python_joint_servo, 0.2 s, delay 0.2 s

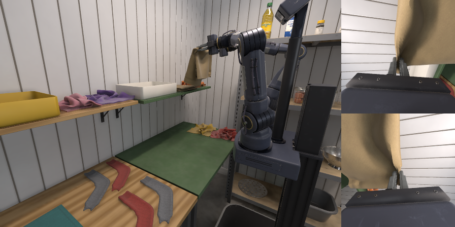R joints 27 -20 45 97 -38 27 -59, 475 -187 711, 99 0 -17, 17 1 99, 7. L joints -36 11 27 86 -88 66 -18, 475 8 710, 98 0 -17, -17 0 -98, 8. Torso joints 592. Base. Camera -29 1035 585, 56 -79 -27, -82 -58 1
right.servo_j([0.475, -0.342, 0.783, 1.686, -0.662, 0.464, -1.021])
right.gripper.move(0.007)
left.servo_j([-0.623, 0.193, 0.473, 1.509, -1.528, 1.146, -0.310])
left.gripper.move(0.008)
torso.move(0.592)
base.move(0.000, 0.000, 0.000)

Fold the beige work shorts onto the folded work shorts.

right.servo_j([0.485, -0.352, 0.776, 1.694, -0.673, 0.421, -1.005])
right.gripper.move(0.004)
left.servo_j([-0.630, 0.197, 0.470, 1.511, -1.571, 1.138, -0.286])
left.gripper.move(0.005)
